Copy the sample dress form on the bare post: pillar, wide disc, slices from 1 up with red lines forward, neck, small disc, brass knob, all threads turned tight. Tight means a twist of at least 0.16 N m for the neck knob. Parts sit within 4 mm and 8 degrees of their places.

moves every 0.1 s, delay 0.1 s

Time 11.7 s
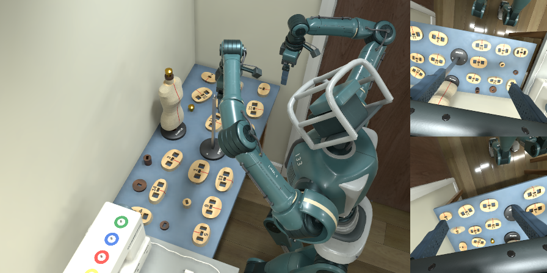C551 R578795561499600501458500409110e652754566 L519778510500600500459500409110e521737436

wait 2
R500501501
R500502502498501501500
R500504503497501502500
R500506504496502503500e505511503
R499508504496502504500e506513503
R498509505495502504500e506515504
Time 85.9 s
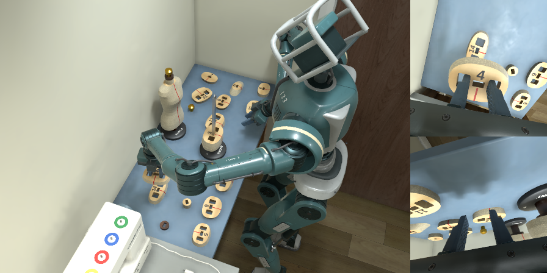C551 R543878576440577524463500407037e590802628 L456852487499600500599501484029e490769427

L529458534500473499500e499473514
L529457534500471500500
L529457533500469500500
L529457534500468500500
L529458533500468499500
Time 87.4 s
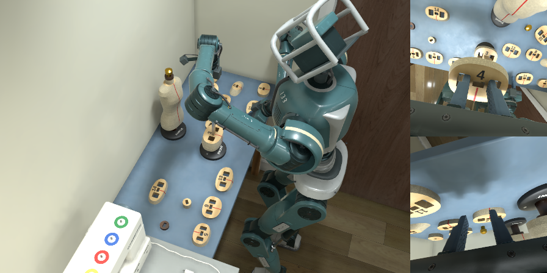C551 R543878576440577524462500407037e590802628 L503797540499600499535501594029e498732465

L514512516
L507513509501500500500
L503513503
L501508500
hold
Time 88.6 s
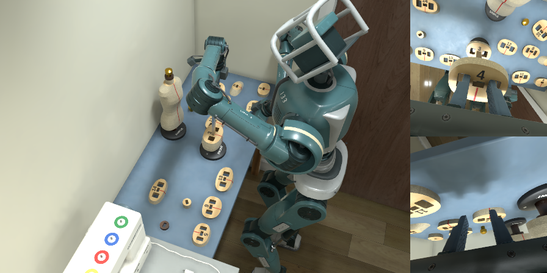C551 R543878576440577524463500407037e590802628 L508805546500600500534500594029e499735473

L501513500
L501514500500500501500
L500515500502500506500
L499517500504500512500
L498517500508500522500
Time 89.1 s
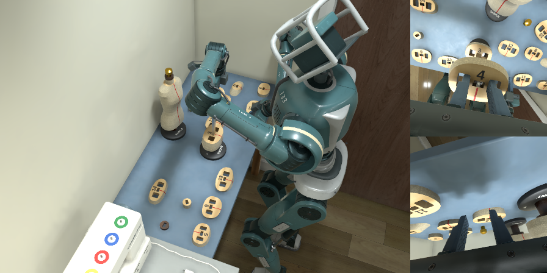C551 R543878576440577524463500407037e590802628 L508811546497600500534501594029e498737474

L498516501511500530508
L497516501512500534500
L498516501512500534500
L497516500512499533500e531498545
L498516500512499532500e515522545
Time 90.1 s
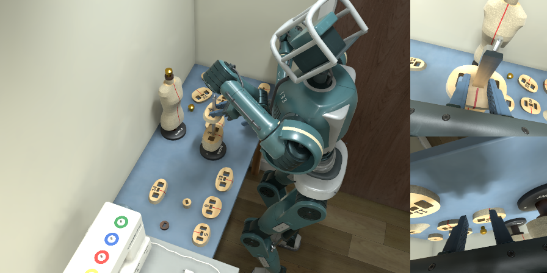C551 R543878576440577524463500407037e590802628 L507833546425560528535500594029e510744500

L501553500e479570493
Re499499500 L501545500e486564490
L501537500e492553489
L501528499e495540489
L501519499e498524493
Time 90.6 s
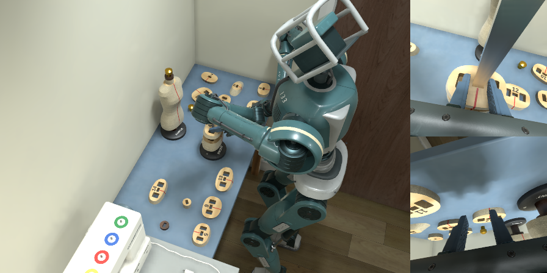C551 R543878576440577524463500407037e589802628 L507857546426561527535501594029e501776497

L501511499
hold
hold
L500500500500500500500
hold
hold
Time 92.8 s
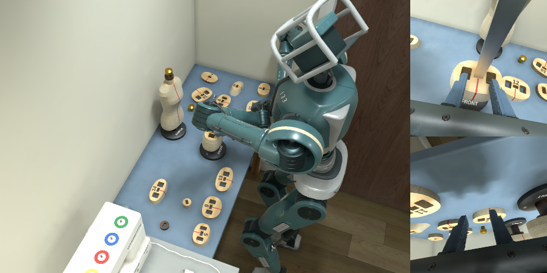C551 R543878576440577524463500407037e589802628 L514857543426562528535500594038e501782496

L489495473496499492500e481483473
L481503462495499487495e474481456
L479507454494499484500e473481444
L480509452494499482500e477482438
L483510453494499482500e483479438
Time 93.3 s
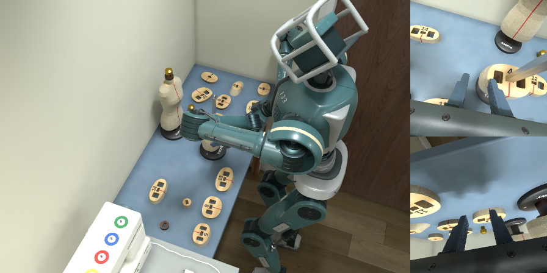C551 R543878576440577524463500407037e589802628 L507856525440577521534501594033e491774479

L485510454494498482500e489484437
L487510455494498482500e495499430
L488510455494498482500e501511422
L489512453494499481500e509515421
L489512451494499481500e516513428
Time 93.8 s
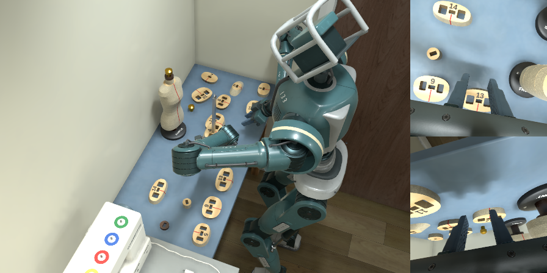C551 R543878576440577524463500407037e589802628 L500861502468594510531500595033e486770444

L491512450494499482500e520509438
L493512448494499483500e523508446
L494513447496499486500e525506453
L495514446497499490500e529508454
L497513446498500495500
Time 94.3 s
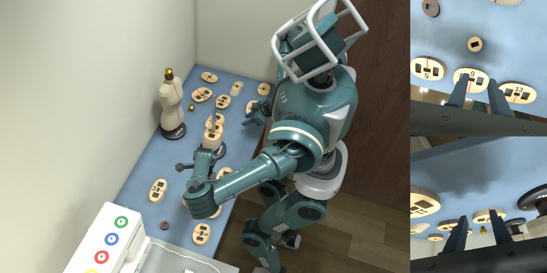C551 R543878576440577524463500407037e589802628 L496868475497600501529499596033e496775412

L500513446e536507459
L501513449e537506463
L502511454e535501468
L503509463e526498479
L503506475
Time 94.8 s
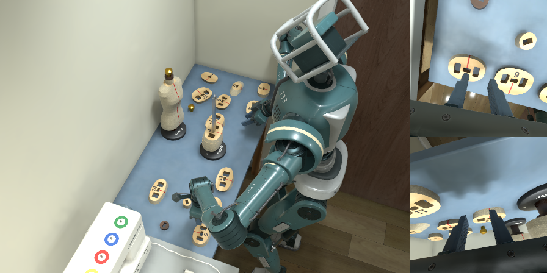C551 R543878576440577524463500407037e589802628 L496874449500600500529500596033e514778391

L502504487
hold
hold
L500501500
L499508500
L499516499
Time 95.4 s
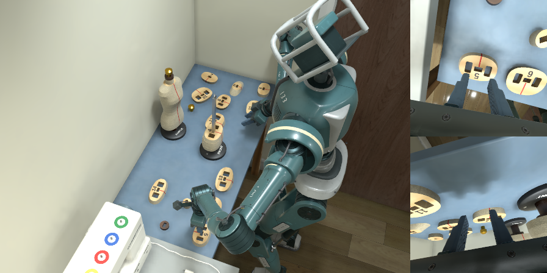C551 R543878576440577524463500407037e589802628 L496876444500600500529500596033e519777387

L500523500
L500525500
L500524500e492512508
L500520500500500500500
L500514500
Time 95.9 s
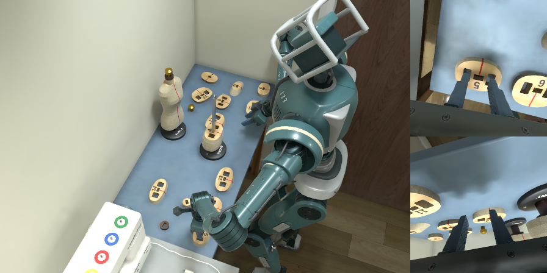C551 R543878576440577524463500407037e589802628 L496887444500600500529500596033e515781391

L500509500
L500505500
L500502500500500500467
hold
hold
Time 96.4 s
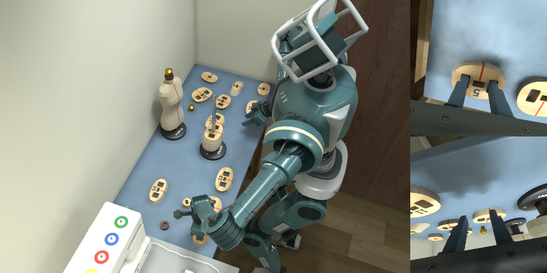C551 R543878576440577524463500407037e589802628 L496891444500600500529500596031e513784393

hold
L500498500
L500493500
L500485501500501500500
L500472508500507500500
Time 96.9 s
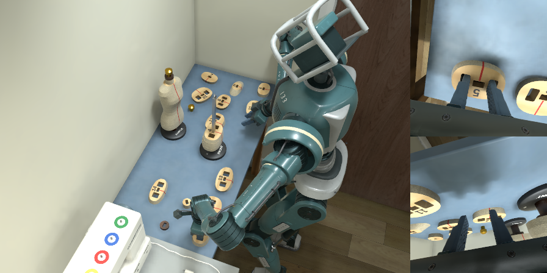C551 R543878576440577524463500407037e589802628 L496890444500600500529500596028e513783392

L501461517500515500500
L501454527499524500500
L502452534499531500500
L502453537500535499500
L503456537500536499500e481488515
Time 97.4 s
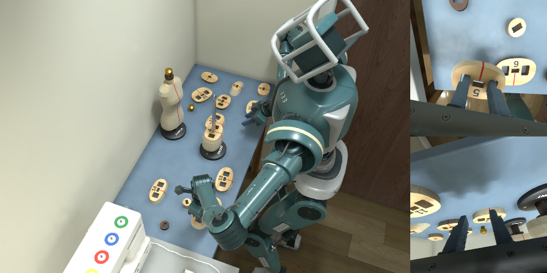C551 R543878576440576524462500407037e589802628 L497870454499600499558501582028e514778391

L503459536500536500500e478486520
L504461535500536500500e477484522
L504462535500536500500e478485525
L503463535500536500500
L503464535500536499500
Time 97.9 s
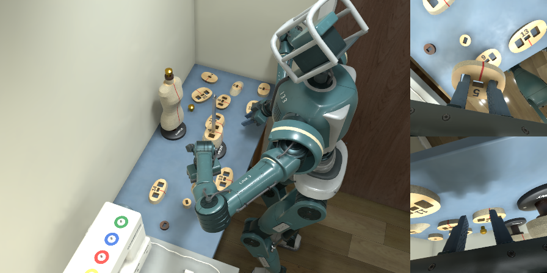C551 R543878576440577524463500407037e589802628 L499849473499600499595501530028e503771401

L503466534500536499500
L503466534500536500500
L503466534500536500500
L504466534500536500500e487479532
L504466534500536500500e489480532
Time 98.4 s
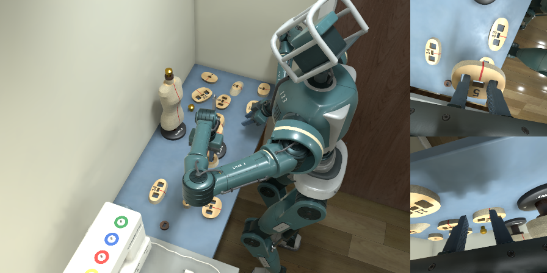C551 R543878576440577524463500407037e589802628 L500830491499600499594500466028e494763417

L503465534501536500500e492481532
L503465534500537499500
L503464535500537500500
L504464536500536500500
L504464539500536500500
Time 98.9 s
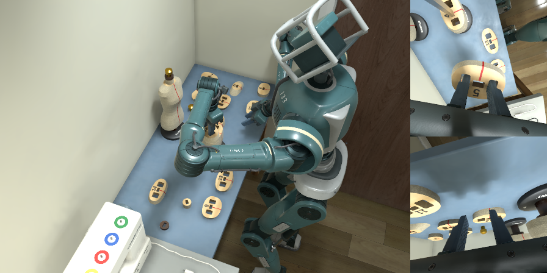C551 R543878576440577524462500407037e589802628 L502812508500600499553500415028e490753435

L504466542500536500500
L506475546500535500500
L507485549501533500500e504493550
L508497545501528500500
L507505538501522500500
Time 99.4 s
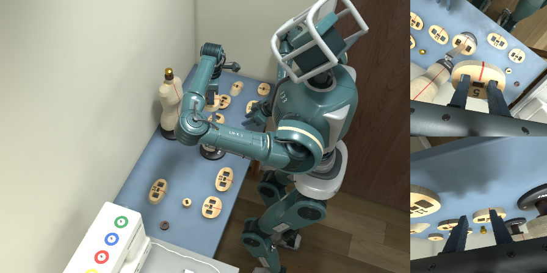C551 R543878576440577524462500407037e589802628 L505797531500600499493499400028e490748458

L507511530500517500500
L505511523500512500500
L503513513501507500500
L501513504
L500509500
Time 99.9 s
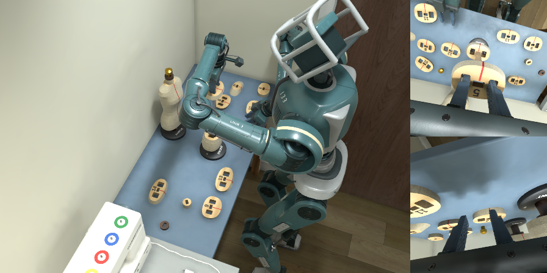C551 R543878576440577524463500407037e589802628 L508802546500600500465500406028e492751473

hold
L500500500
hold
L500500499500500500508
L500501499499499501500
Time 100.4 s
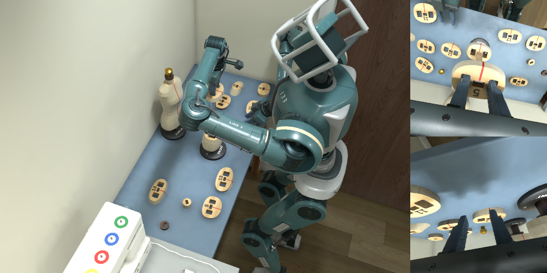C551 R543878576440577524463500407037e589802628 L508804546500600500465500406029e491752472

L500504500
L500508500
L500512500
L500513500
L500513500501500501500
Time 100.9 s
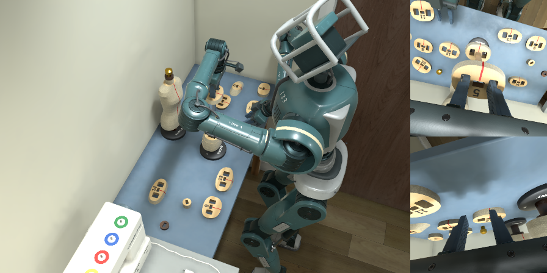C551 R543878576440577524463500407037e589802628 L508808545499600499466499406029e491754473

L500515500502500505500
L499518500504500511500
L498520501507500521500
L497520501510500529508
L496521501512499533500
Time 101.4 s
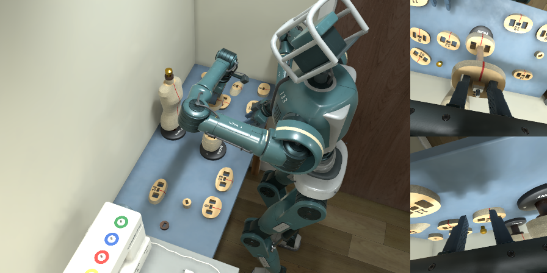C551 R543878576440576524463500407037e589802628 L508816545477597507465499406029e491754473

L497521501512499532500
L498523501510500526500
L499527501507500518500
L500539500
L500550499500499499500
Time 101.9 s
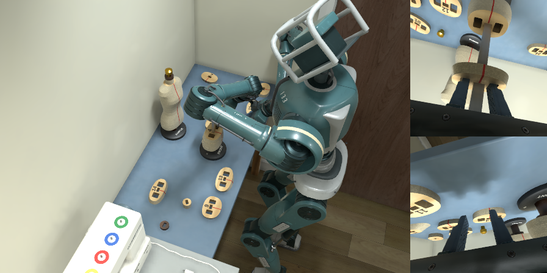C551 R543878576440576524463500407037e589802628 L507828546437574523466500406030e496753484

L500556499498499496500
L501553500
L501545500
L501536500
L501526499500500499500
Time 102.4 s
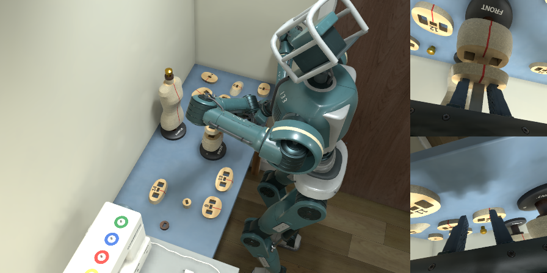C551 R543878576440577524463500407037e589802628 L507853546438576521466499406029e496768490

L501518499
L501510500
hold
hold
L500500500500500500500
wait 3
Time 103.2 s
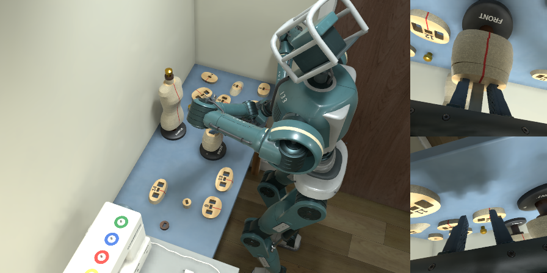C551 R543878576440577524463500407037e589802628 L507859546439576522466499406029e497773491

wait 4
L500500500500500500510
L500500500500500500503
hold
L502498499
L507493497
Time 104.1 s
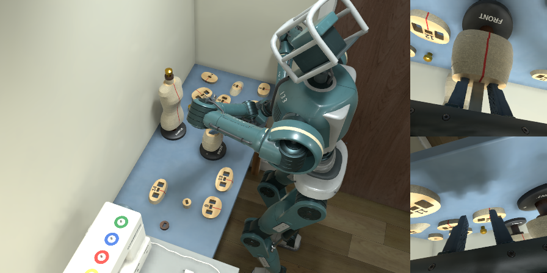C551 R543878576440577524463500407037e589802628 L507859546439576522466499406032e497773491

L513484494
L520476491500500499500
L518472480498500493500
L508474466494500484500
L500478456490500475500
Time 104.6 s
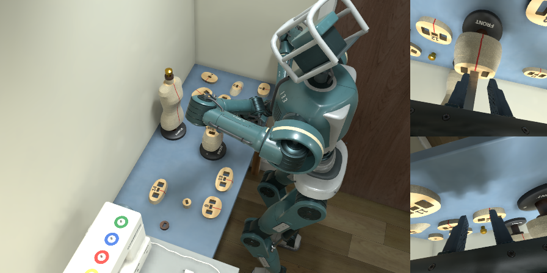C551 R543878576440576524463500407037e589802628 L514849539444580520465500406032e496768489

L497480452489500470500
L496481453489500469500
L496483456490500471500
L496486465492500477500
L497490476495500485500
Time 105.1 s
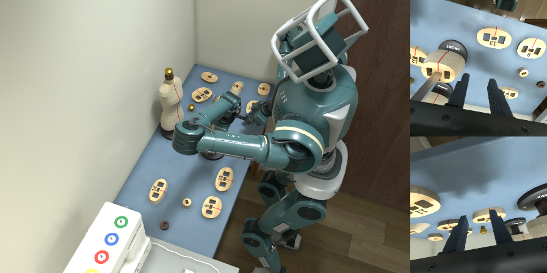C551 R543878576440576524463500407037e589802628 L513839516490599503465500406032e487758454

L498495487498500492500
hold
hold
L500500500
hold
B500503500
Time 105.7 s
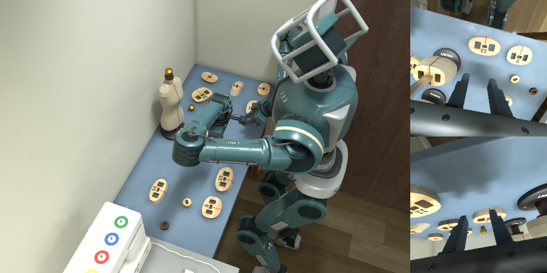C551 R543878576440577524463500407037e589802628 L512837511500600501465501406032e487758444

B500510500
B500519501
B500524501
B500525501
B500521501
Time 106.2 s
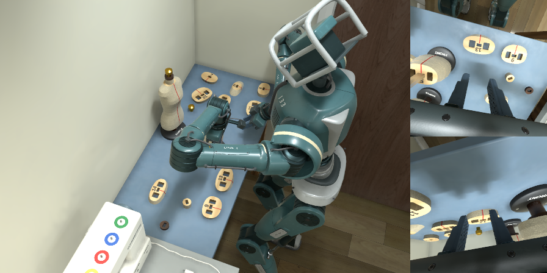C551 R540878570440577524463500407037e587802622 L510837505500600501465501406032e485758438

B500513501
hold
hold
L500500501499500500500
hold
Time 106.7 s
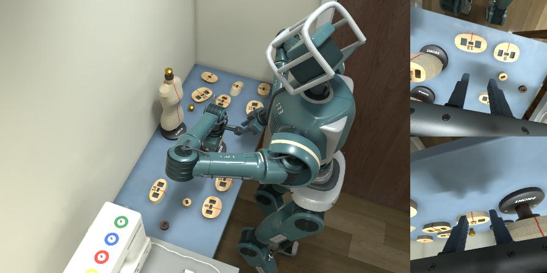C551 R538878564440577524463500407037e584802616 L508837499500600501465501406032e483758432

hold
hold
hold
Re506503500
R500500499e517508500
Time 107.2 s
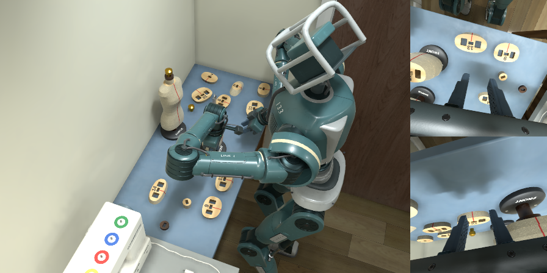C551 R538878564440577524463500407037e585802616 L508837499500600500465500406032e483758432

Re526511499
Re528512498
Re526511497
Re525511496
Re524510495
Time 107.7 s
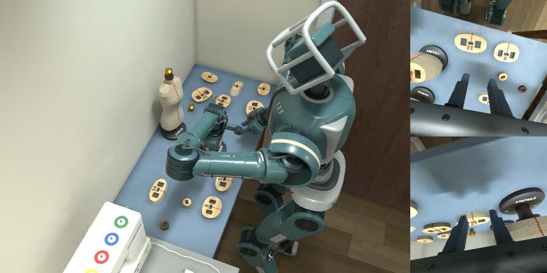C551 R538878564440577524463500407037e596807615 L508837499500600500465500406032e483758432

R500500500e524510494
Re523510493
Re523510492
Re522510491
R500500499e522511489
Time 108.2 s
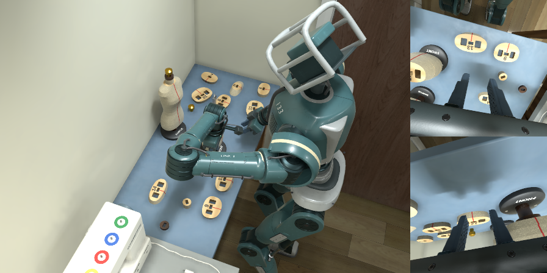C551 R538878564440577524463500407037e608812612 L508837499500600500465500406032e483758432

Re522511488
Re522511487
Re522510486
Re523511483
Re523511481
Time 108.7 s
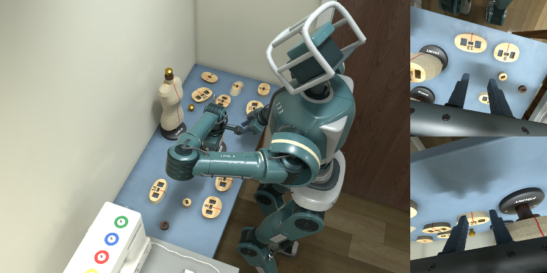C551 R538878564440577524463500407037e619818606 L508837499500600500465500406032e483758432

R499500500e523512479
Re523512477
Re521510478
hold
hold
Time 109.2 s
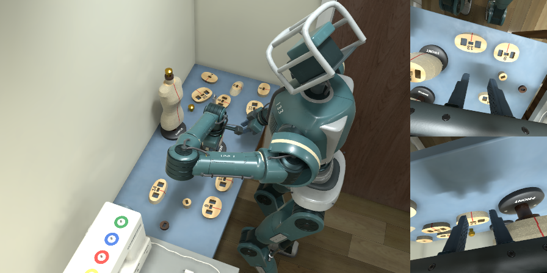C551 R538878564440577524463500407037e631824595 L508837499500600500465500406032e483758432

hold
R501497503499503500535
R503495508498506499500
R509495521498512496500
R515496533496518493500
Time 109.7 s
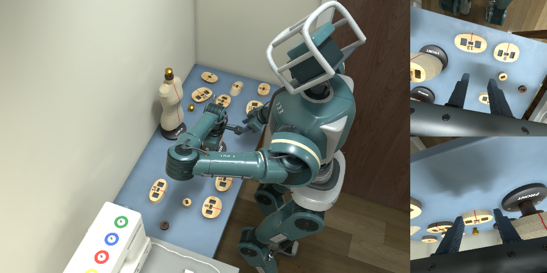C551 R539877566443578526458499409056e632823594 L508837499500600500465500406032e483758432

R521498544494524490500
R523499549492528489500
R523499550491530489500
R523500548490531489500
R523500546488531491500
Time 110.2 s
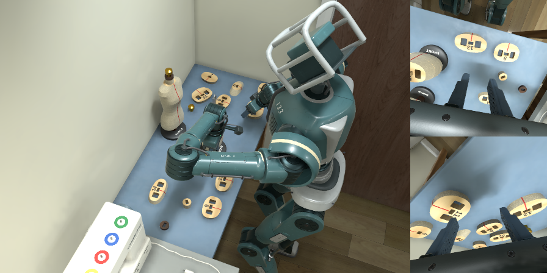C551 R550876590472589534421499438072e634816600 L508837499500600500465500406032e483758432

R522500545487531493500
R522500546487531494500
R522501546487531495500
R522501547486531497500
R522501548486530499500
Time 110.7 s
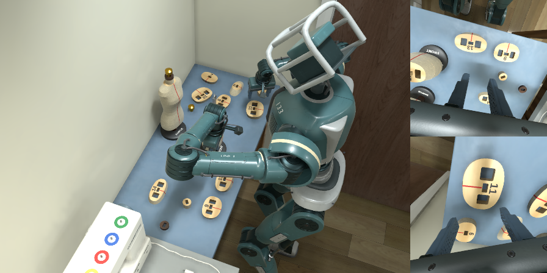C551 R562876613497598520401499490072e637808604 L508837499500600500465500406032e483758432

R521502546488526500500
R518503541490522500500
R512503530493515501500e499500501
R507502519497509501500
R504501509
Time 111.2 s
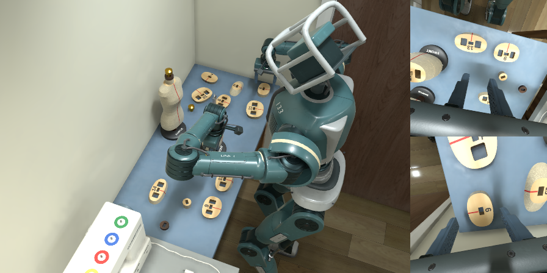C551 R571877633500600500404500529072e638807603 L508837499500600500465500406032e483758432

R501500503500501500500
hold
hold
R499508500
R498516500
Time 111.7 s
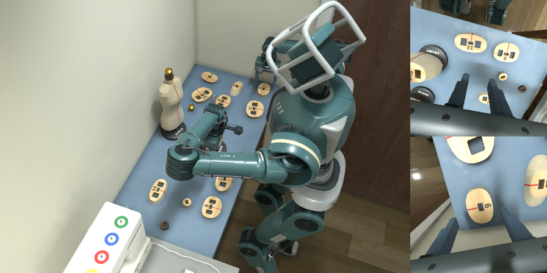C551 R571877635500600500405500531072e638807603 L508837499500600500465500406032e483758432

R498522501
R499524501501500501500
R500522500
R500519500
R499513500
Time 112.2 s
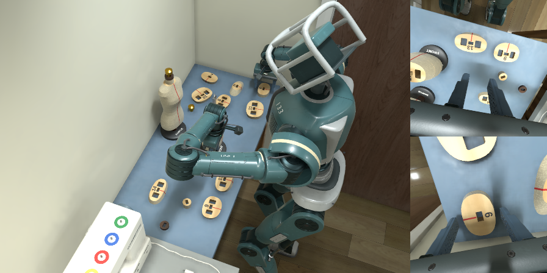C551 R571888635499600501405499531072e636812602 L508837499500600500465500406032e483758432

R500509499
R500504500
hold
hold
R500500500500500500497
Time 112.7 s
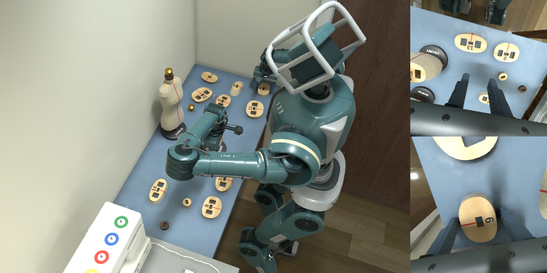C551 R571891635499600501405499531072e635814601 L508837499500600500465500406032e483758432

hold
R500500500500500500497
hold
R500500500500500500497
hold
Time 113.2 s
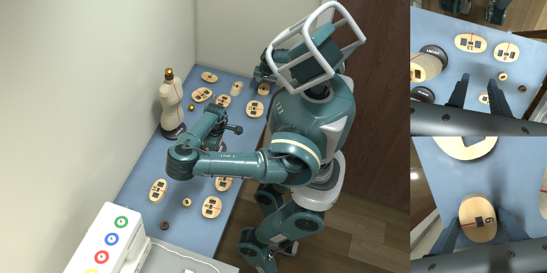C551 R571891635499600501405499531063e635814601 L508837499500600500465500406032e483758432

R500500500500500500497
hold
R500500500500500500497
hold
R500500500500500500497
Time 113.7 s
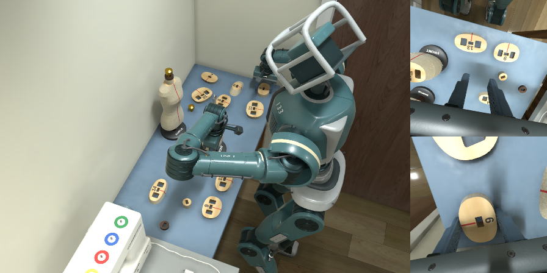C551 R571891635499600501405499531057e635814601 L508837499500600500465500406032e483758432

hold
R500499500500500500497
R500493500
R499487499
R494479496
R487472492
R476468487e491492511
